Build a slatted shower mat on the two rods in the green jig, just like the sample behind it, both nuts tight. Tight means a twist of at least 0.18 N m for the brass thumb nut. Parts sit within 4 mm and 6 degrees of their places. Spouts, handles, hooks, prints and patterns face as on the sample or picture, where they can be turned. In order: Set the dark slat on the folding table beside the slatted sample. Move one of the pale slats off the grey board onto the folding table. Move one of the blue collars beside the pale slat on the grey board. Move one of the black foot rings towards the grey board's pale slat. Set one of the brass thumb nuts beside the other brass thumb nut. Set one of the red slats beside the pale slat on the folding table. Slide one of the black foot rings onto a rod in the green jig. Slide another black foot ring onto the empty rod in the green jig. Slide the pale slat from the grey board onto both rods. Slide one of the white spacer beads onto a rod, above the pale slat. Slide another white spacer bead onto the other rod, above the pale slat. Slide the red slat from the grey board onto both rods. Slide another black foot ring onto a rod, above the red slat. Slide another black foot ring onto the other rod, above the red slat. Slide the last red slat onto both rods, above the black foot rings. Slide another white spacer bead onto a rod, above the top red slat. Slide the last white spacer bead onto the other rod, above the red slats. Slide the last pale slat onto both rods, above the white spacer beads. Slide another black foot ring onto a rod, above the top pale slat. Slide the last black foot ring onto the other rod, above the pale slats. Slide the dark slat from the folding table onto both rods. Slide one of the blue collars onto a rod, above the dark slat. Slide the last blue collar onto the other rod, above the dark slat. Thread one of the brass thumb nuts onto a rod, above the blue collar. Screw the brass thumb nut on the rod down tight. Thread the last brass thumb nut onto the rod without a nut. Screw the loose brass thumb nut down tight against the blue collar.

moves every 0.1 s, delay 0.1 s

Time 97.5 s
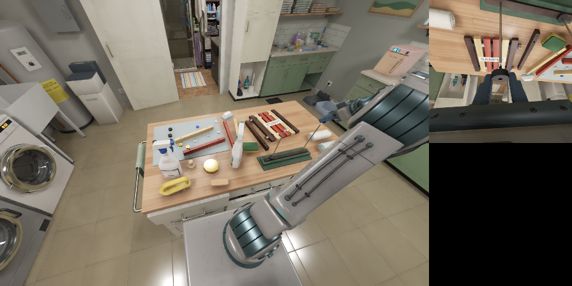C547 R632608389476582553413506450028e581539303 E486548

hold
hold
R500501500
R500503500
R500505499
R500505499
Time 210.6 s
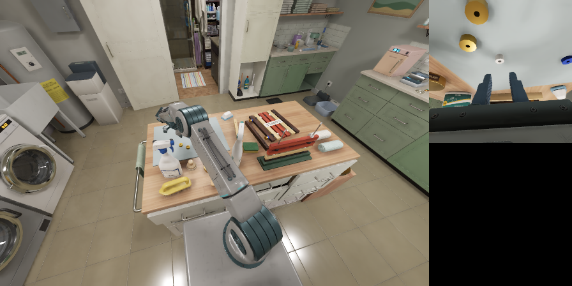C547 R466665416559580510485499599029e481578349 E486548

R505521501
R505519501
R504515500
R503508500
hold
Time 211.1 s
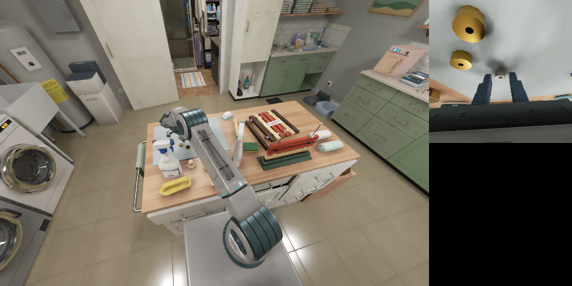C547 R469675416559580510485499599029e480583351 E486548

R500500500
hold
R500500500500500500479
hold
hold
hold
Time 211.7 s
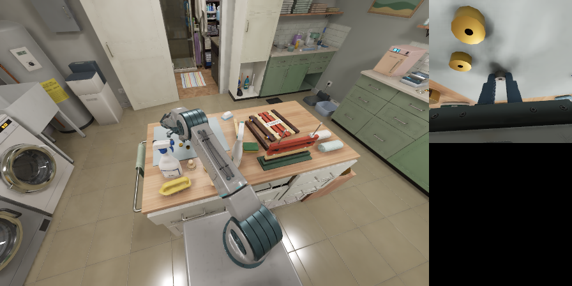C547 R469675416559580510485499599016e480583351 E486548

R500498500
R500488500500499500500
R501477500500497500500e507482497
R504470500500492503500
R510468500499488506500
R519465498497487509500
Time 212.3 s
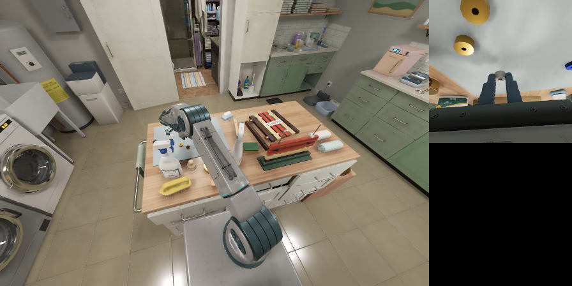C547 R470667416558581513479499598016e483576350 E486548

R526464496495488511500
R528467495494488513500
R526471495494488513500
R526471495494488512500
R529468495494487511500
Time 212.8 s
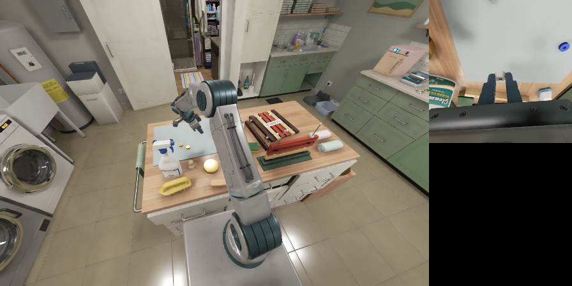C547 R482650415536591518457500590016e504551343 E486548

R534465495496485507500e542473480
R537462495498484503500
R537461495499483500500
R537461495499483499500
R538462495499484499500
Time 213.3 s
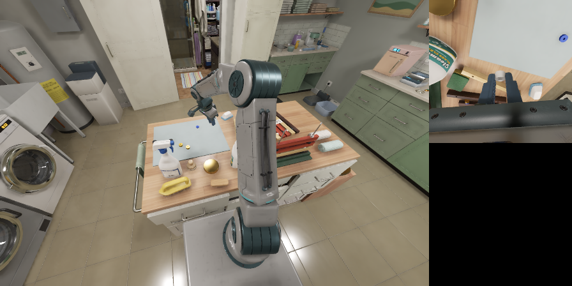C547 R498633412522596519436500577016e524536330 E486548

R539462495499484499500
R539463494500483500500
R539465492500483500500
R543471488499482499500
R545477484499482499500
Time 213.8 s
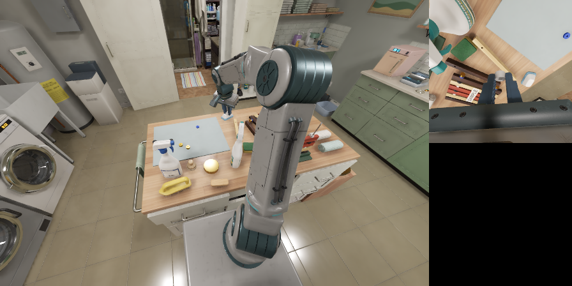C547 R521611408516596525414501551016e534526314 E486548

R546485480500482500500
R547491477500482500500
R547496475500483499500
R546499475502483498500
R543500476506484498500
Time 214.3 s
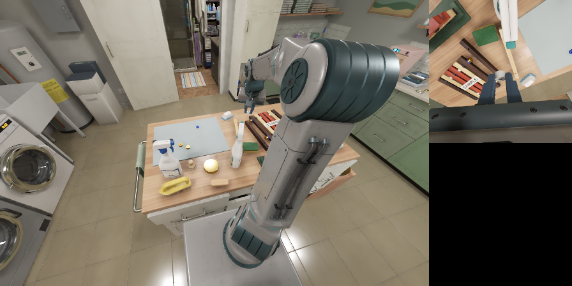C547 R545603397508595529402502521016e538521297 E486548

R540499479510485498500
R536499482513487498500
R534500484514488498500
R534499483514488498500
R535499482513487499500
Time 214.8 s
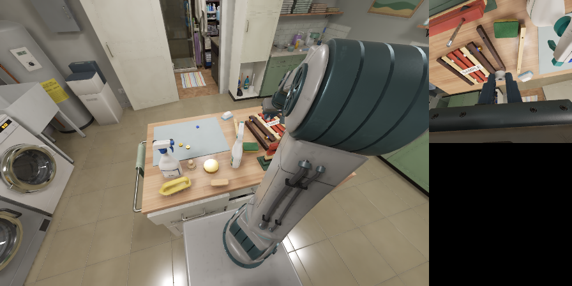C547 R564603387503590544400504498016e533518284 E486548

R535502482511486499500
R533506482507487499500
R523510487503491500500
R511513494
R503509499
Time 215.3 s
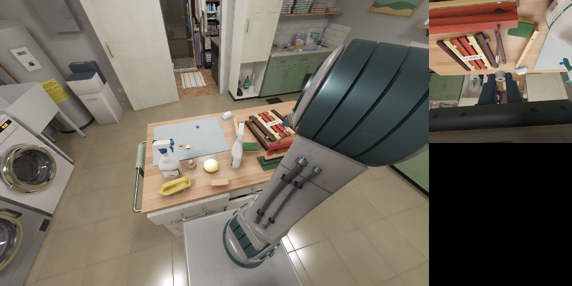C547 R583606377491580560403508476016e537518283 E486548

hold
hold
R499501499
R500503499
R500504499
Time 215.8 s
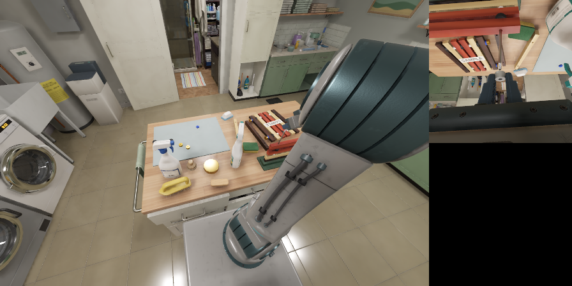C547 R583608376491580559404508475016e538519284 E486548

R500505500500499500500
R500505500
R500505500
R500505500
R499505500
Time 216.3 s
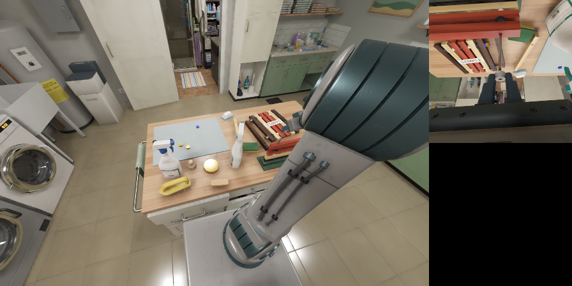C547 R583611376490580559404508474016e540519284 E486548

R499505500
R499506500
R499506500500500500500
hold
hold
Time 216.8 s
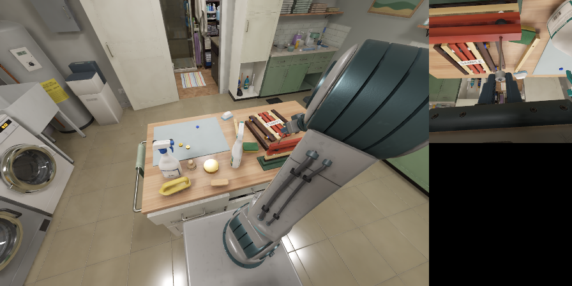C547 R583614376491580559404508474016e541519285 E486548

hold
R499509500499500502500
R500519500499500505500
R500529500499500505500
R500533500499500504500e527507510
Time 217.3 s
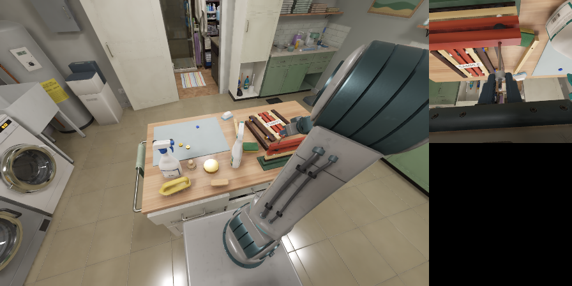C547 R584619376488580559403504474016e544520287 E486548

R500532500
R500530499
R500522499
R500514500
R500507500
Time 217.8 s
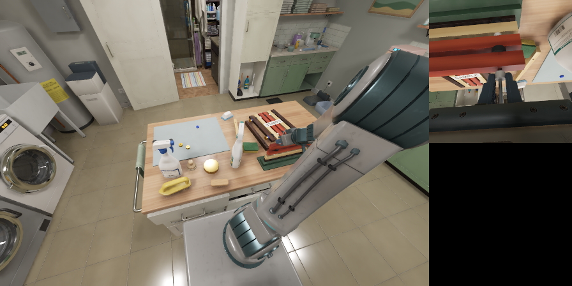C547 R584634376486580558403501474016e556524292 E486548

hold
hold
hold
R500499500500500500514
hold
hold
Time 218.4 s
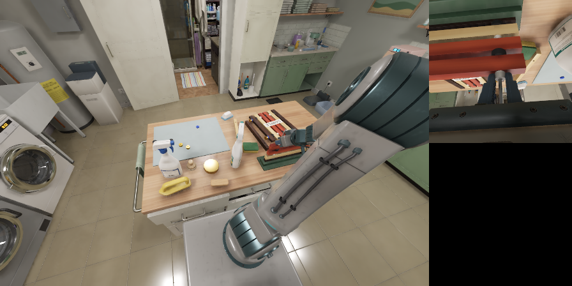C547 R584635376486580558403501474027e558524292 E486548

hold
R501498494
R502494484
R497484476498501500500
R486472473496501500500
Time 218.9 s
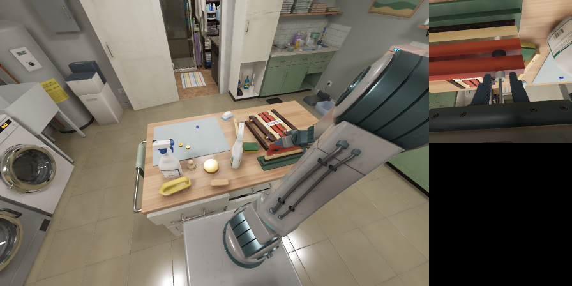C547 R584634373486580558403501474030e556523291 E486548

R475467483492503499500
R469470502488504498500
R470477524487504498500
R475486541489504499500
R479493549492503500500
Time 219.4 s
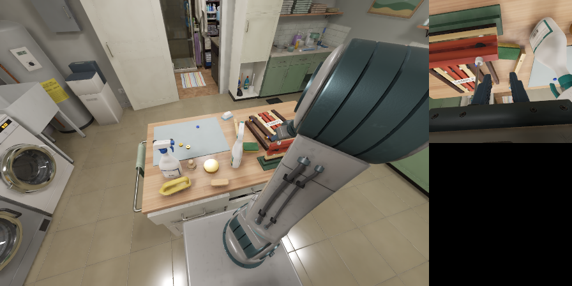C547 R572619370491588546402500479030e537518284 E486548

R482498552493503500500
R483502552493503499500
R483506552493503499500
R483510551492503499500e518519548
R483516549492504499500
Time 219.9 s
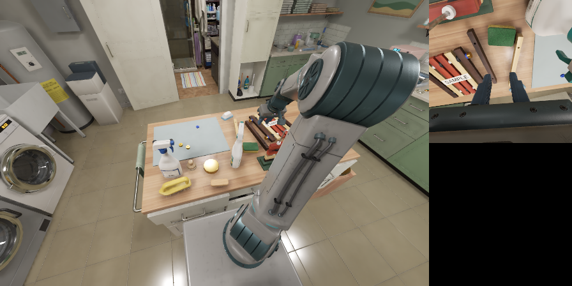C547 R562618397494594533401499485030e547524302 E486548

R483521546492504499500
R482526543492503499500
R482531540492503499500
R482536538492503499500
R482539535493503499500
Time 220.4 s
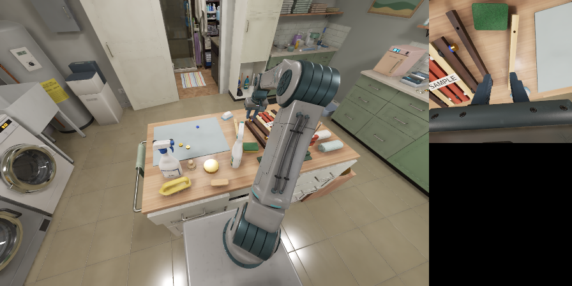C547 R553630422497598518400499491030e550539330 E486548

R482541531493503498500
R483542528493503498500
R484541526493503499500
R487535521495502500500
R491524515497501500500
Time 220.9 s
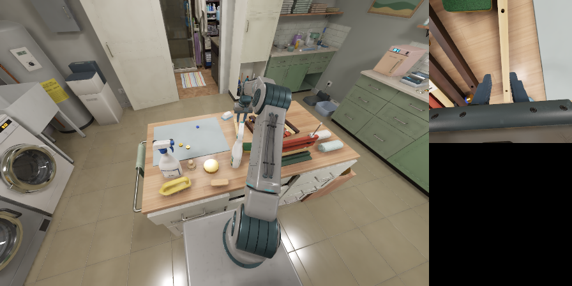C547 R544652438500600504400500497030e544563354 E486548

R495513508498501499500
R498505503
hold
hold
hold
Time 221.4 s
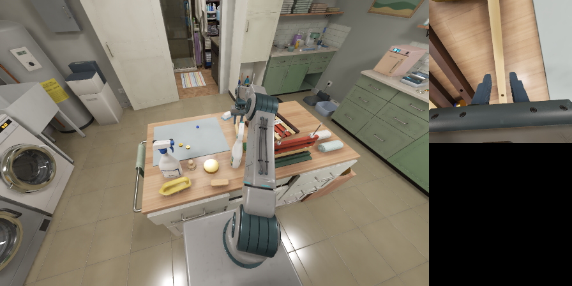C547 R541659443501600500400501498030e541572359 E486548

hold
R500508500
R500516500
R500523500
R500524500
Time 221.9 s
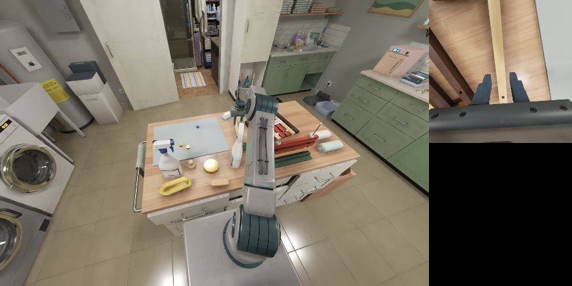C547 R541662443501600500400501498030e541574360 E486548

R500523500
R500520500
R500517500
R500513499
R500508500
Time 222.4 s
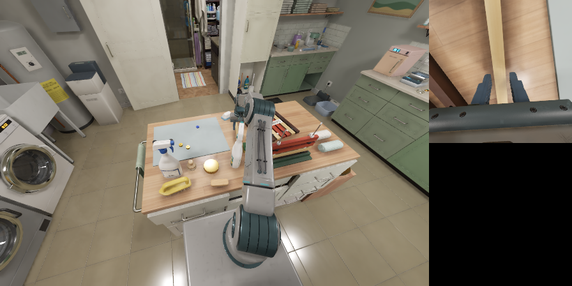C547 R541673443501600500400501498030e541579362 E486548

hold
hold
hold
hold
R500500499500500500479
hold
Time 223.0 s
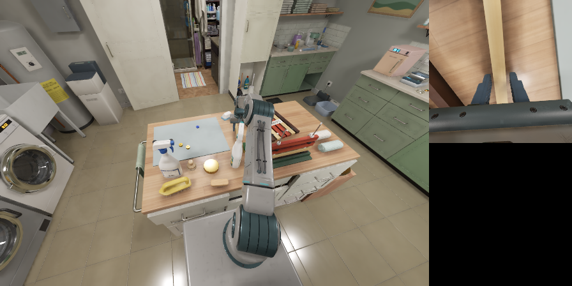C547 R541676443501600500400501498030e541581363 E486548

R500499500
hold
R500497500
R500488500
R502475499500501500500
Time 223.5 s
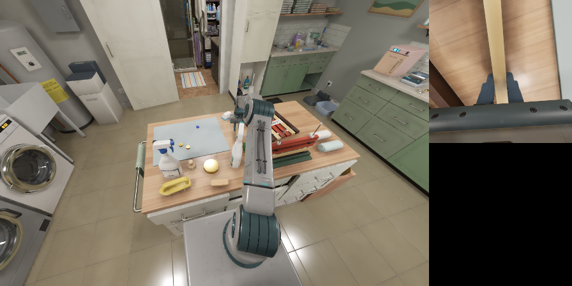C547 R541675443501600500400501498019e541580363 E486548

R512463497500506500500
R523456495500511500500
R531454494500515501500
R533454494500516500500e515481487
R533454494500516500500
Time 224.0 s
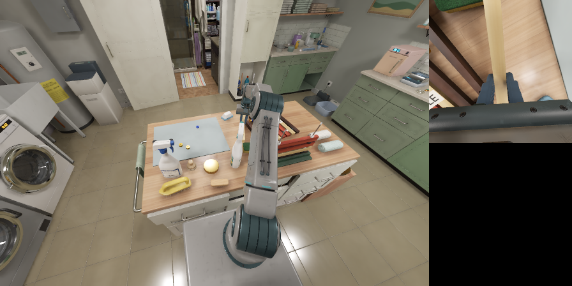C547 R551654441500600500401500516019e544570358 E486548

R532454493499515500500
R533455493499514500500
R535456492500513500500
R537458489500514500500
R538460487500516500500
